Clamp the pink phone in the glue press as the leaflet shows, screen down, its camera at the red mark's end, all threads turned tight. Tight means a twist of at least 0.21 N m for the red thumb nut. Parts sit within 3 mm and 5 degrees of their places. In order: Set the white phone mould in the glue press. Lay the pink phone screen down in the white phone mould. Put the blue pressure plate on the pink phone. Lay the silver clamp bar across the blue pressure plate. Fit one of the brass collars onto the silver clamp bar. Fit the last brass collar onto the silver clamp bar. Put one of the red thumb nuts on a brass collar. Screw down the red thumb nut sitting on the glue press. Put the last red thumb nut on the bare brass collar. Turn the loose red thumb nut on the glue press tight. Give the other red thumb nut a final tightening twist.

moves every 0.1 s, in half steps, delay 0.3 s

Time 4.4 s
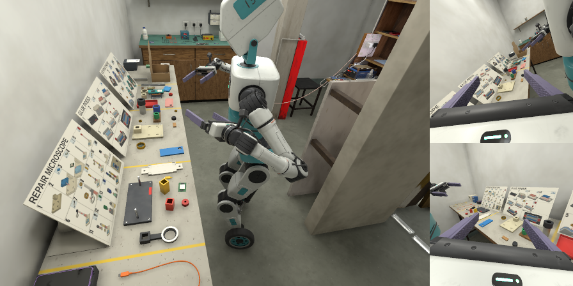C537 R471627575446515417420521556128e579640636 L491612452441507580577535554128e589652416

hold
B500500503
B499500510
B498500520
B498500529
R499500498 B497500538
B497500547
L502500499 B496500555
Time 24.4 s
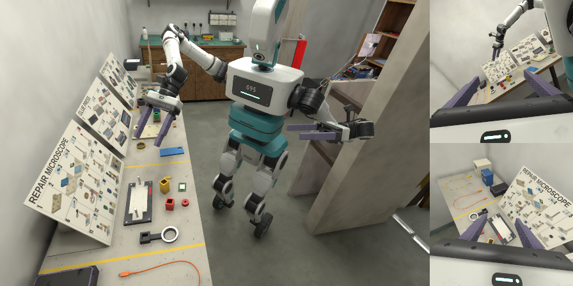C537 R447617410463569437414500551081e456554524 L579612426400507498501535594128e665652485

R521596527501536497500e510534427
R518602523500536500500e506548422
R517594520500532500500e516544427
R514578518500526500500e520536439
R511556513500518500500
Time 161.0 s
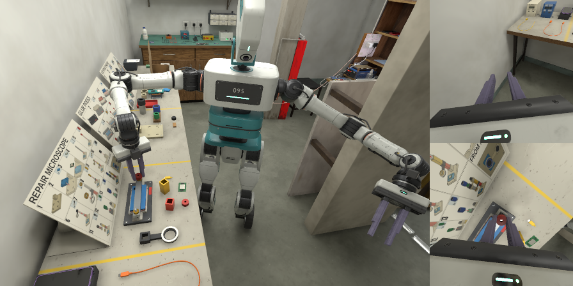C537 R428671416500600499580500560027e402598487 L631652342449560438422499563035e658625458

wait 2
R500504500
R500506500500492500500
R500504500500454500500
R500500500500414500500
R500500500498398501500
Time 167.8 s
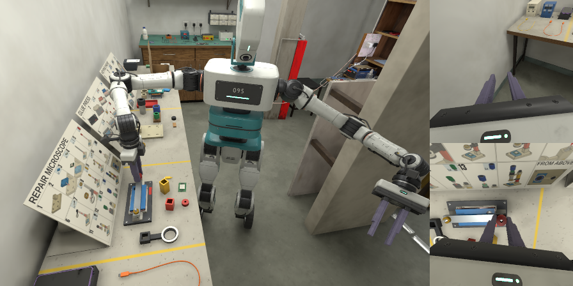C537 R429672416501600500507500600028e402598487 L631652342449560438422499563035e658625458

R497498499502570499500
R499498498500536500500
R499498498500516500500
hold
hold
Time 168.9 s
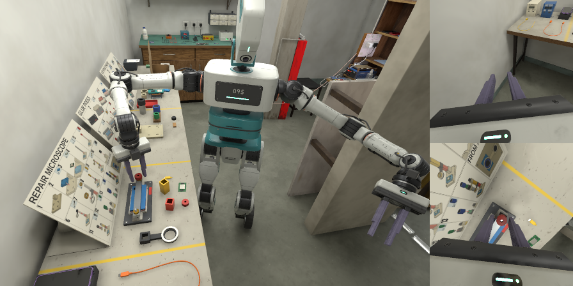C537 R428672416501600500581500559042e402597487 L631652342449560438422499563035e658625458

R500500500500454500500
R500500500500408500500
R500500500500394500500
R500500500498394501500
R500500500498394501500e500496500
R500500500498394501500
R500500500498394501500
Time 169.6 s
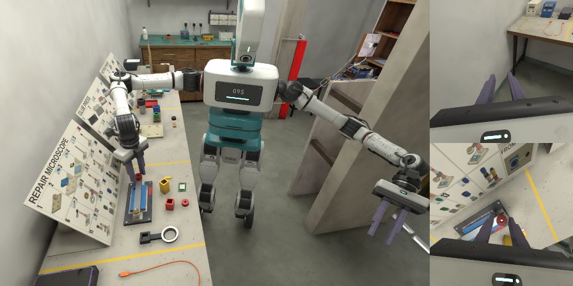C537 R428672416501600500537500593042e402598486 L631652342449560438423499563035e658625458

R500502500500394500500
R500500500500392500500
R500500500500392500500
R500500500498394501500e501492502
R500500500498394501500
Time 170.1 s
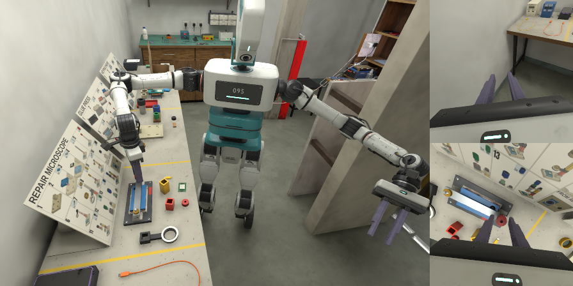C537 R428672416501600500440501580042e402598487 L631652342449560438423499563035e658625458

R500498500500394500500
R500500500500394500500
R500500500498394501500
R500500500498394501500
R500500500500394500500
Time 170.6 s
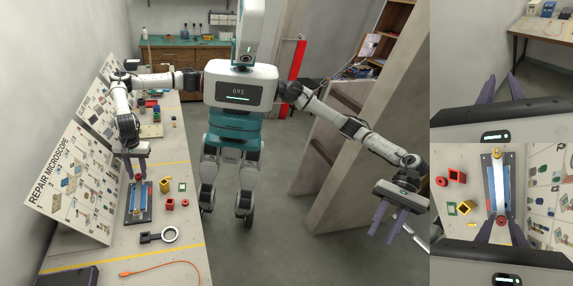C537 R428672416501600500401501490042e402598487 L631652342449560438422499563035e658625458

R500500500500394500500e501494497
R500500500500394500500
R500500500498394501500
R500502500498394501500
R500500500500392500500
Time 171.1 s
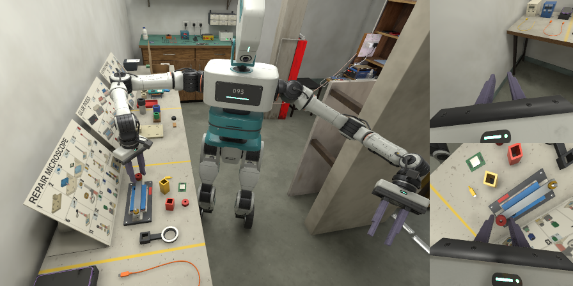C537 R428672416501600500457500410042e402598487 L631652342449560438423499563035e658625458

R500498500501392502500
R500500500500394500500e503494495
R500502500500394500500
R500500500498394501500
R501500502498394501500
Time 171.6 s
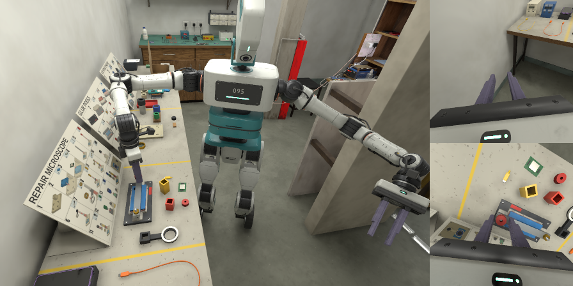C537 R428672416501600500556499417042e402599487 L631652342449560438423499563035e658625458

R500498500498400501460
R500500500500430500460
R500502500501464502460
R500500500501486502468
hold
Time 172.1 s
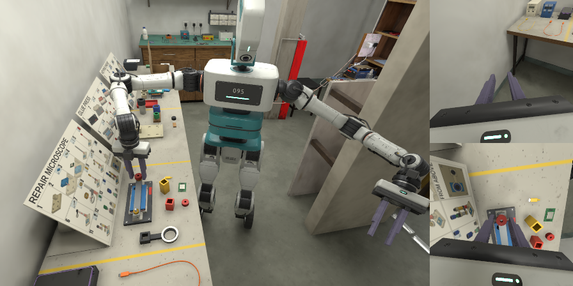C537 R428672416501600499600499503042e402599487 L631652342449560438423499563035e658625458

hold
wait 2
R500500500500546500500e501494497
R500500500500592500500
R500500500500606500500
R500500500502606499500
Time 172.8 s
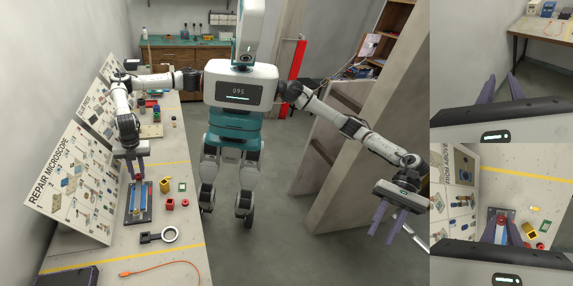C537 R428672416500600500598500519027e402599487 L631652342449560438422499563035e658625458

R500500500502606499500
R500500500500606500500e501492502
R500500500500606500500
R500500500500606500500
R499500498499608498500
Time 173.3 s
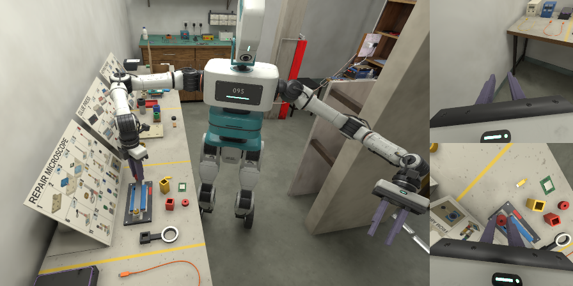C537 R428672416500600500572500431027e402599487 L631652342449560438422499563035e658625458

R501500497499608498500
R501500497500606500500
R501500497502606499500e501494497
R499500498499606498500
R499500498499606498500
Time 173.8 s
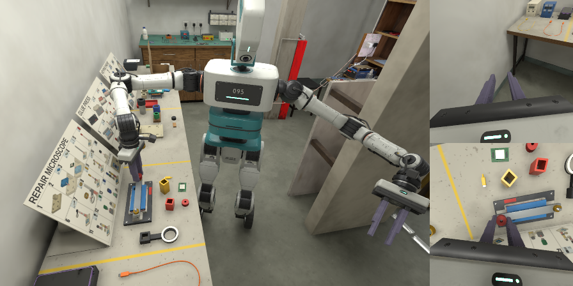C537 R428672417500600499477500403027e402599487 L631652342449560438423499563035e658625458

R499500498500608500500
R499498498500608500500
R499498498500606500500
R499498498500606500500e501494497
R499498498500606500500
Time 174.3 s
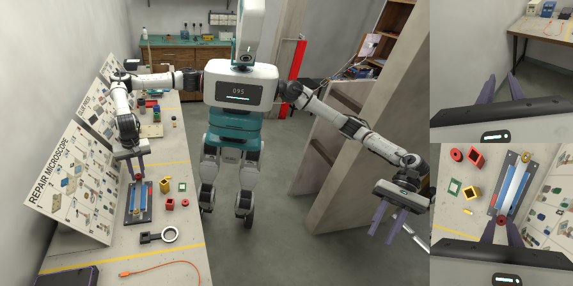C537 R428672417500600500405500469027e402598487 L631652342449560438422499563035e658625458

R499498498500606500500
R499498498500608500500
R499498498500608500500
R499498498500606500500e501494497
R499498498500606500500
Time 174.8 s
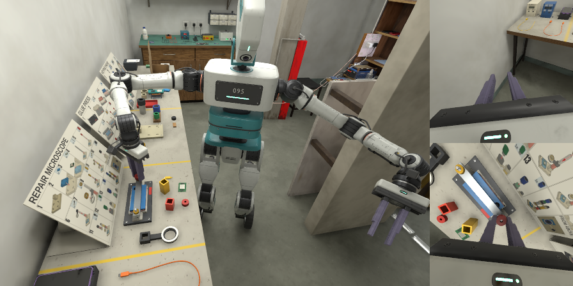C537 R428672417500600500424500565027e402598487 L631652342449560438423499563035e658625458

R499498498500606500500
R499498498502606499500
R499498498501608497500
R499498498500602500515e501492502
R499498498500570500500
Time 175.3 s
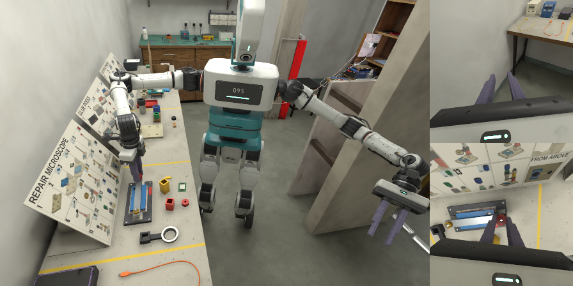C537 R428672416500600499517501599027e402598487 L631652342449560438423499563035e658625458

R499498498500536500500
R499498498500514500500
hold
hold
hold
